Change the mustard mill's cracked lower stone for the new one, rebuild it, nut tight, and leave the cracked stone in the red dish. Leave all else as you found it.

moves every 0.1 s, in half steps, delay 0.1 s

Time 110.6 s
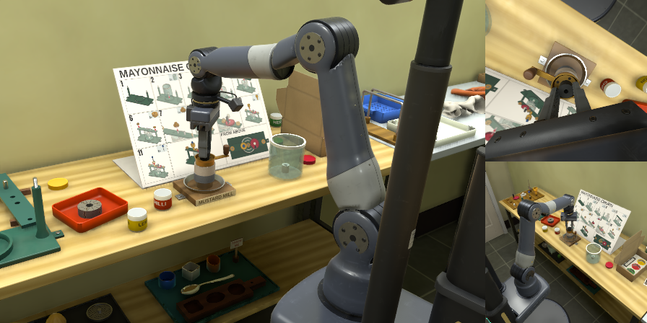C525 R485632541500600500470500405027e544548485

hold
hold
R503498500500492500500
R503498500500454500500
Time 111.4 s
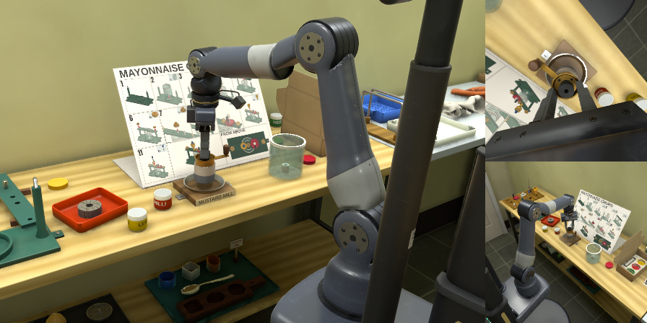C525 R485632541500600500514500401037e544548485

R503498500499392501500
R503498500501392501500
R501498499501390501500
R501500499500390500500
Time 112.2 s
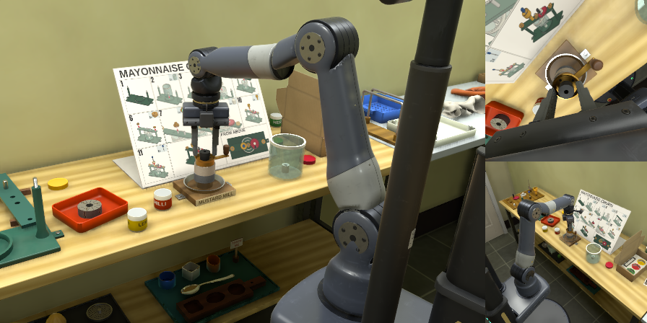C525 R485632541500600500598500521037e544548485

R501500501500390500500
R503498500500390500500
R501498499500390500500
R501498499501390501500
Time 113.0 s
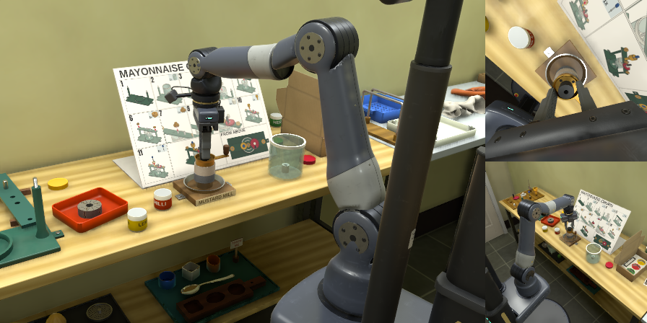C525 R485632541500600500471500596037e544548485

R501498499499390501500
R501498499500392500500
R503498500501392501500
R503500500501390501500
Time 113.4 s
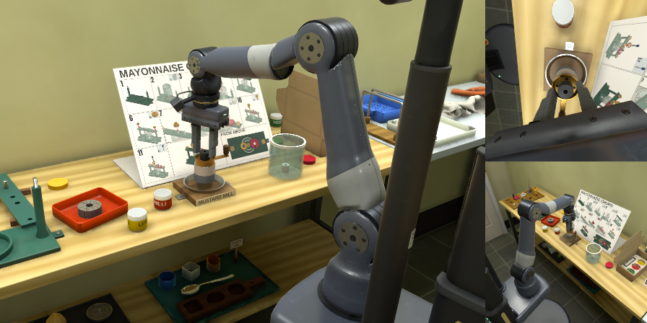C525 R485632541500600500410500544037e544548485

R501500499500390500500
R500498500500390500500
R501498501500400500500
R503498500500436500500
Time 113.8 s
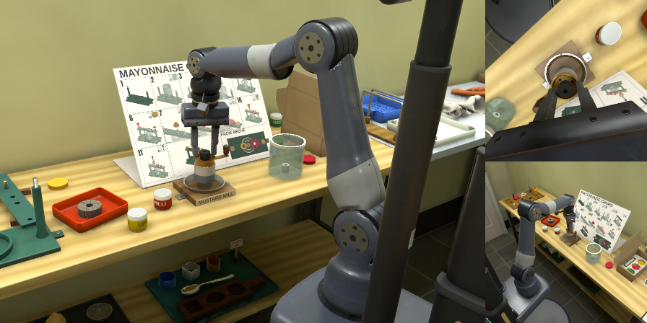C525 R485632541500600500406500465037e544548485

hold
hold
R501500499499500501480
hold
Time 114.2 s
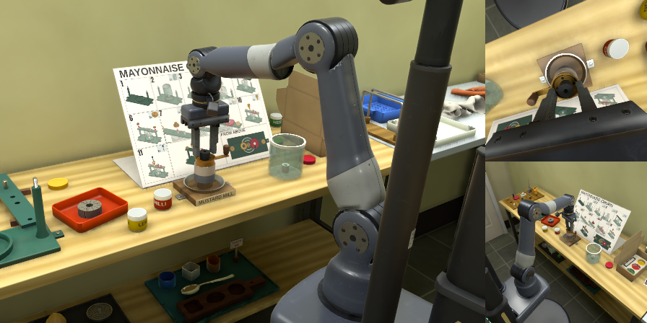C525 R485632541500600500415500448037e544548485

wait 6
R499500499
hold
hold
R499500499500546500500
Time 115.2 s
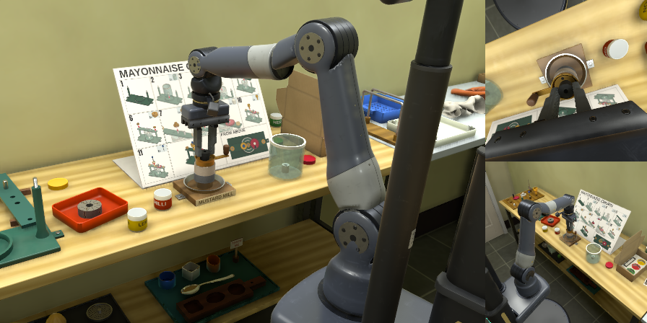C525 R485632541500600499415500448026e544548485

R499500499501592499500
R499500499501608499500
R499500499501610499500
R499500499500612500500
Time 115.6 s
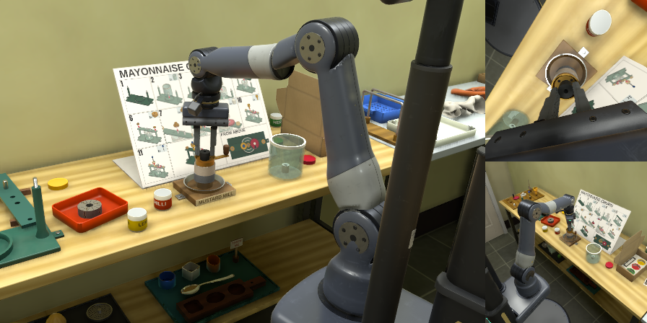C525 R485632541500600500400500508026e544548485

R499500499500612500500
R499500499499612499500
R499500499499612499500
R499500499499610499500
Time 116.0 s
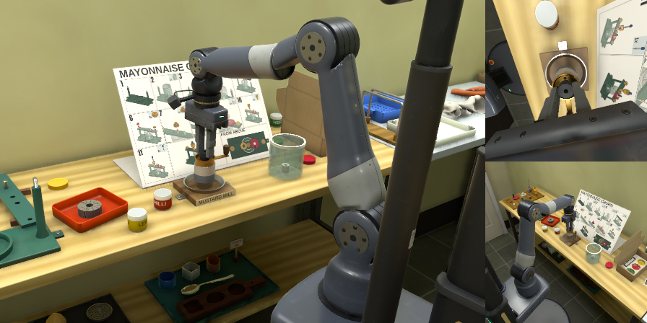C525 R485632541500600500438500579026e544548485

R499500499499612499500
R497500500499610499500
R497500500499610499500
R497500500500610500500
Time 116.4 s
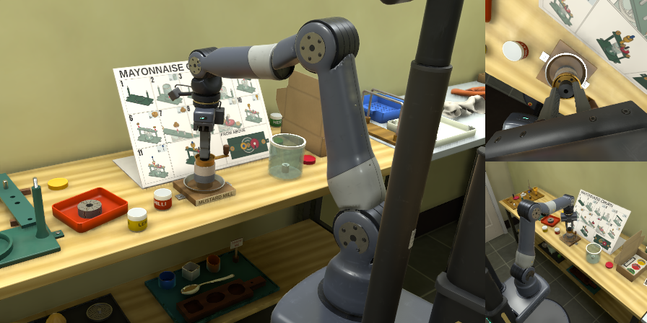C525 R485632541500600500516500599026e544548485

R497500500500612500500
R497500500500610500500
R497500500501612501500
R497500500501610501500
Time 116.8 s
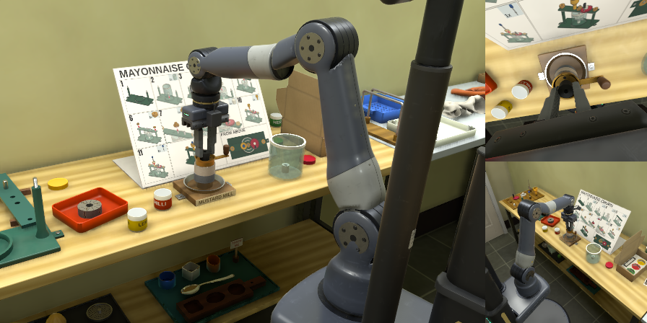C525 R485632540500600500583500556026e544548485

R497500500500612500500
R499500501500612500500
R499500501501612499500
R499500501501612499500
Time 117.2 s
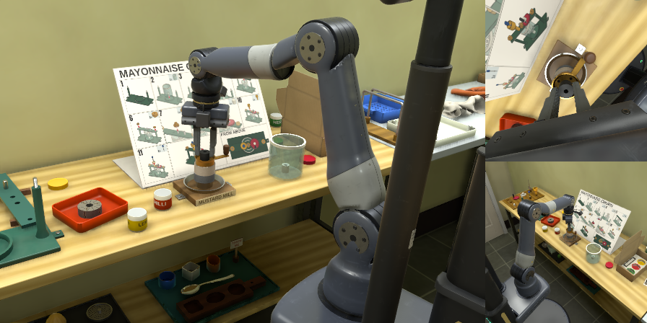C525 R485632540500600500597500477026e544548485

R499500501501610499500
R500500500500610500500
R500500500500610500500
R500500500499612499500
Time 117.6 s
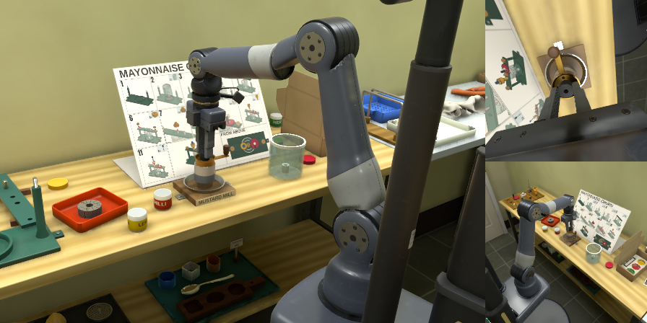C525 R485632540500600500549500413026e544548485

R500500500499610499500
R500500500499608499500
R500500500500602500511
R500500500500562500500
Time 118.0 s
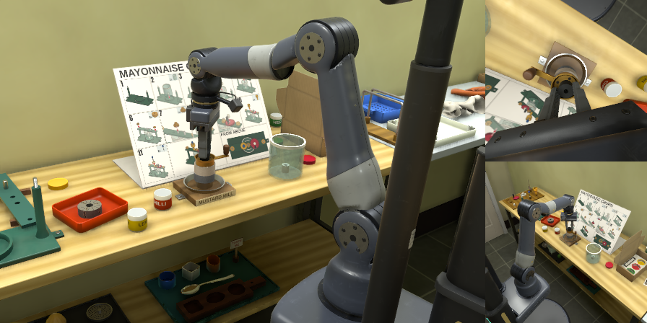C525 R485632541500600500469500405027e544548485

R501500499499522499500
hold
R501498499500492500500
R501498499500454503500
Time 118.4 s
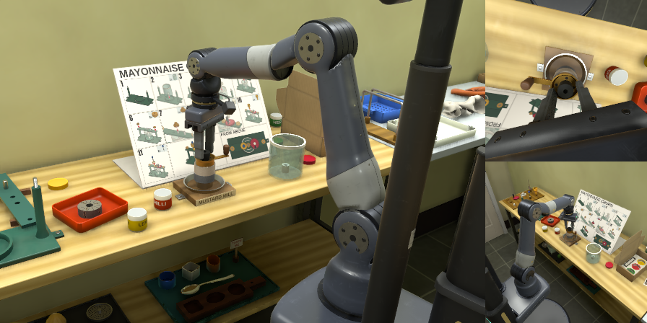C525 R485632540500600500453500412037e544548485

R501498499499414501500
R501500501500394500500
R501500501501390501500
R501498499501392501500
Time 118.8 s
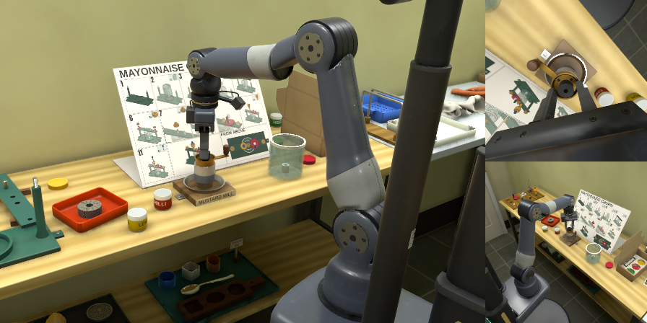C525 R485632541500600500514500401037e544548485

R501498499500392500500
R503500500500392500500
R503500500499390501500
R501498499499392501500
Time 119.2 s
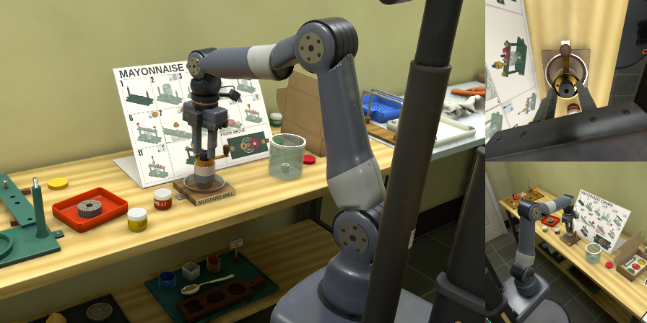C525 R485632541500600500582500443037e544548485

R500498500500390500500
R501498501500390500500
R503500500500390500500
R501500499501392501500
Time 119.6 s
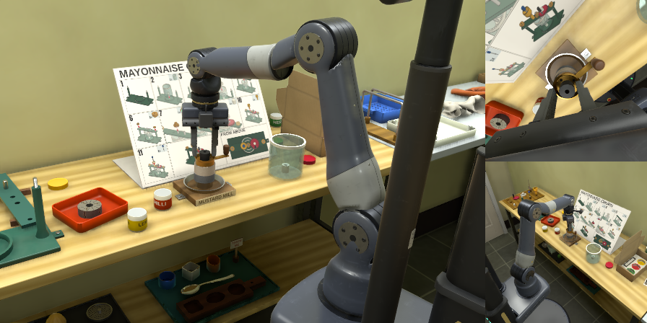C525 R485632541500600500598500522037e544548485

R501498499501390501500
R501498499500390500500
R503500500500390500500
R501500501499392501500
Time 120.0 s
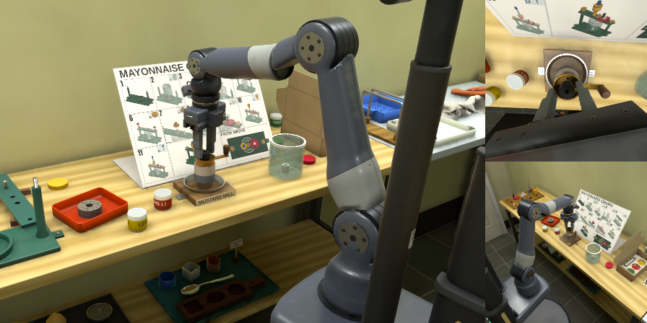C525 R485632540500600500551500586037e544548485

R501498501500390500500
R501498499500390500500
R501498499500390500500
R501498499500390500500
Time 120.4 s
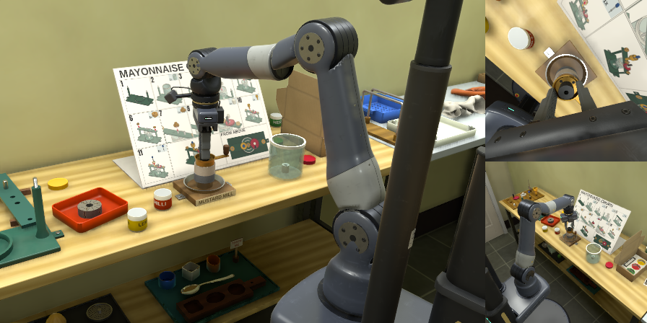C525 R485632540500600500471500596037e544548485

R501500499500390500500
R503500500499392501500
R501500501499392501500
R500498500501390501500
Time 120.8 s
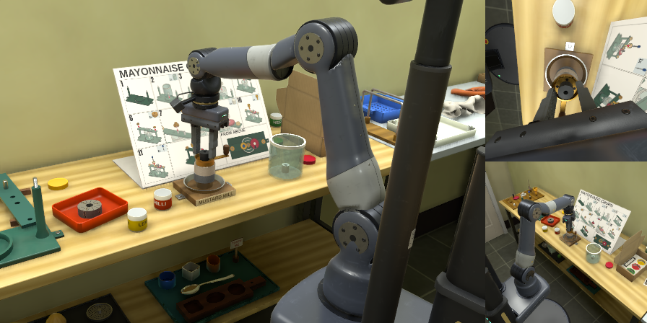C525 R485632541500600499410501544037e544548485

R501498499501390501500
R503498500500392500500
R503500500499398501500
R501500499499436501500
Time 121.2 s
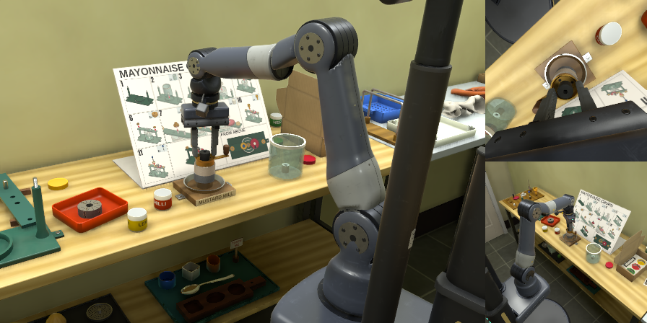C525 R485632541500600500407500465037e544548485

R501498499500478500500
hold
R501498501501500501480
hold
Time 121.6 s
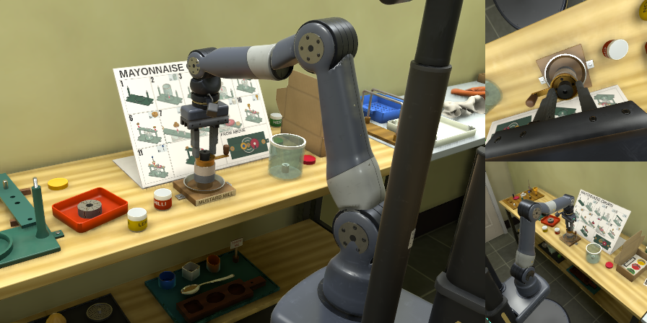C525 R485632540500600500415500448037e544548485

hold
R500500497
hold
hold
R500500497500532500500
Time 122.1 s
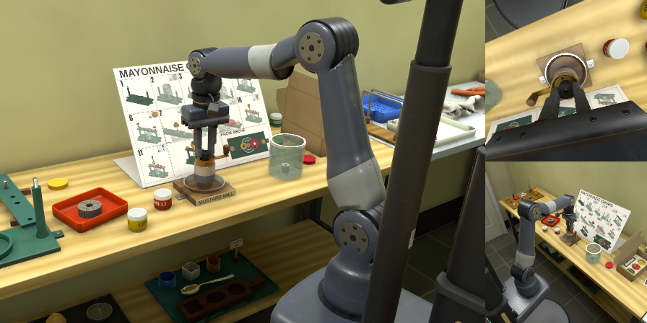C525 R485632541500600500415500448026e544548485

R500500497500564500500
R500500497500576500500
R500500497500578500500
R500500497499578499500
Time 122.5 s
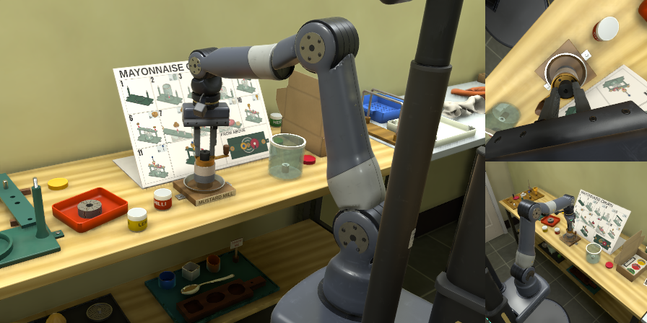C525 R485632541500600500401500489026e544548485

R500500497499578499500
R497500497500578500500
R497500497500578500500
R497500497500578500500
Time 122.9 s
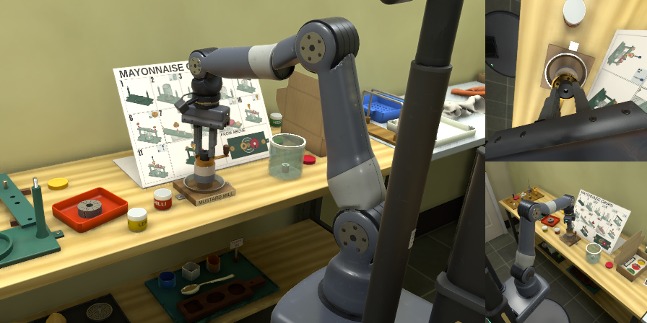C525 R485632541500600500411500546026e544548485

R497500497499578499500
R497500497499578499500
R497500497500578500500
R497500497499578501500
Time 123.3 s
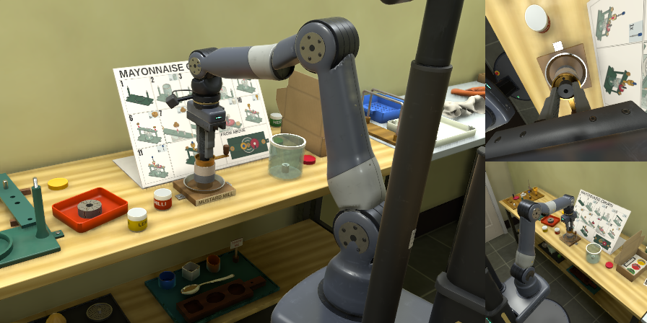C525 R485632541500600500450500587026e544548485

R496500498499576501500
R496500498500578500500
R496500498500578500500
R496500498499578501500
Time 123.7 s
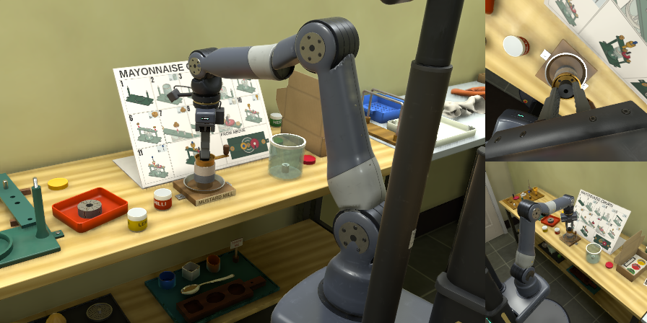C525 R485632541501600500505500600026e544548485

R497500500499578501500
R497500500500580500500
R500500500500488500500
hold
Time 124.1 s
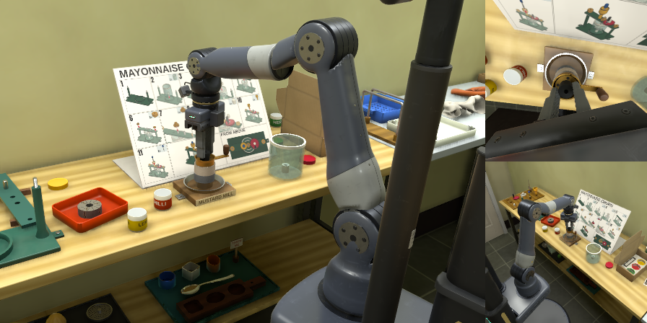C525 R485632541501600500550500586026e544548485

hold
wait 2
R501500499500504500500
R501500499500510503500
R501500499500518503500
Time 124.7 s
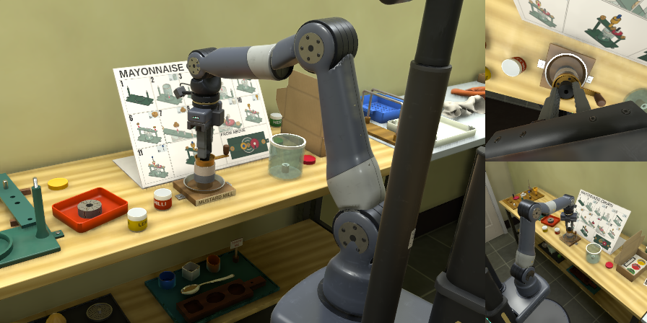C525 R485632541501600500535500594026e544548485

R501500499500520500500
hold
hold
hold
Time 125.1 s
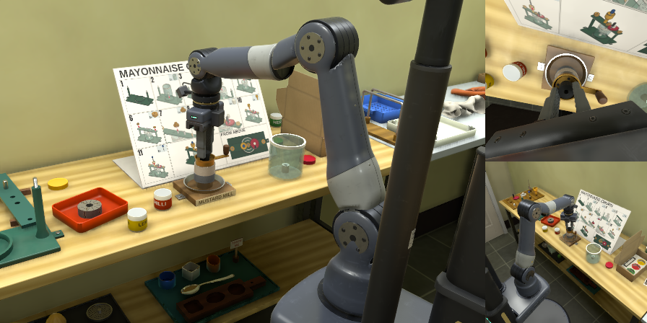C525 R485632541500600500543500590026e544548485

R501500499500504500524
hold
R503498500
hold
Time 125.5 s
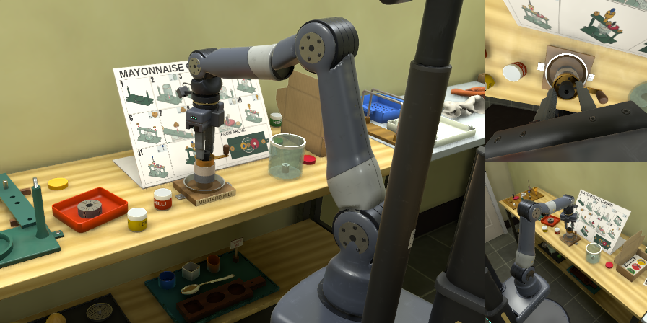C525 R485632540500600500544500590041e544548485

hold
hold
R500492500
R501482499
R503468497
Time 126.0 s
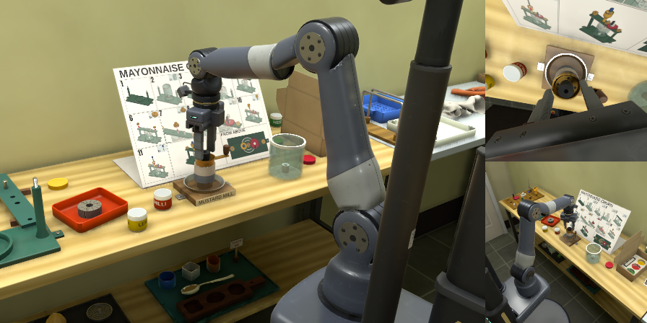C525 R485632541500600500545500589050e544548485

R504456499501500501500
R510450493507500507500
R517448487512500513500
R522452480515500519500
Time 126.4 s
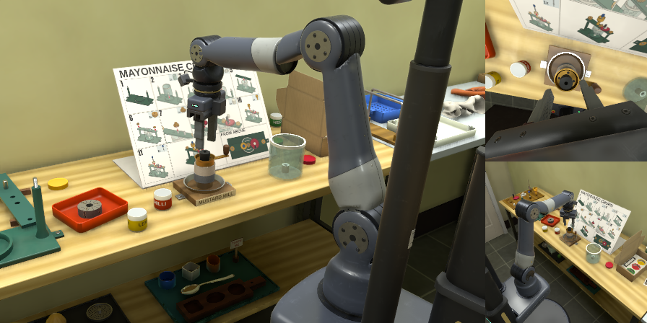C525 R486623540498600502545499589050e548546482

R523456478516500520500
R522464482515500516500
R515476489510500510500
R507486496505500506500
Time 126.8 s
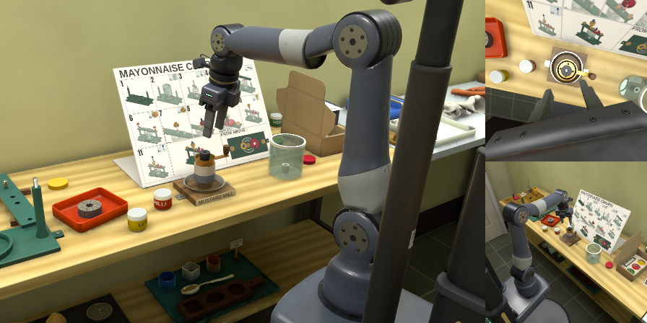C525 R490614536485598514545494589050e560542470

R504494499
hold
hold
hold
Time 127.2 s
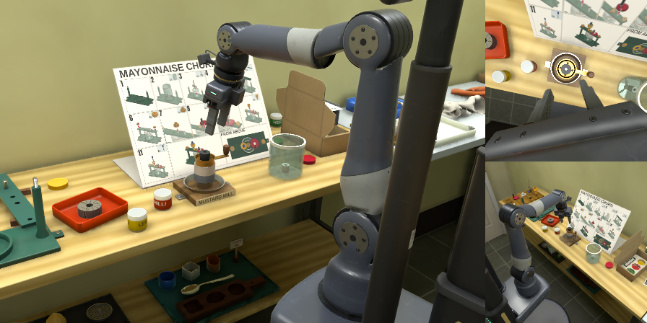C525 R491612535482597516546493589050e563541468

hold
hold
hold
hold
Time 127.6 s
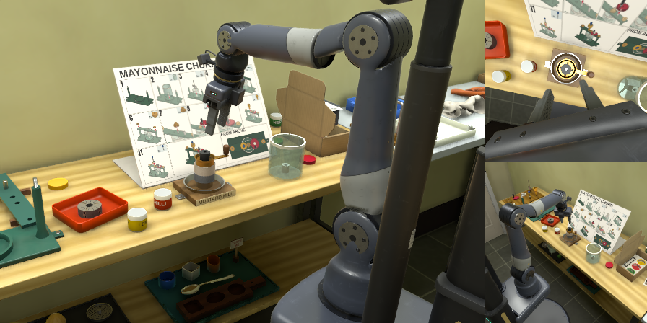C525 R491612535482597516546493589050e563541468

hold
hold
hold
hold
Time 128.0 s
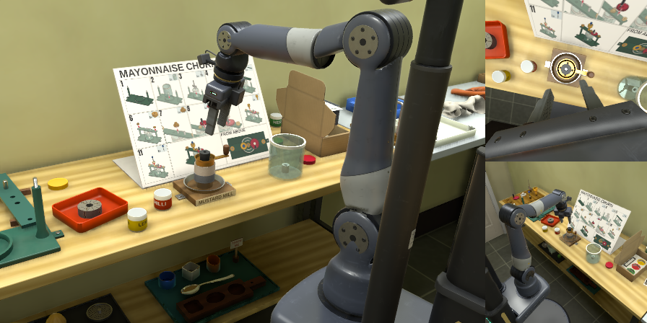C525 R491612535482597516546493589050e563541468

done
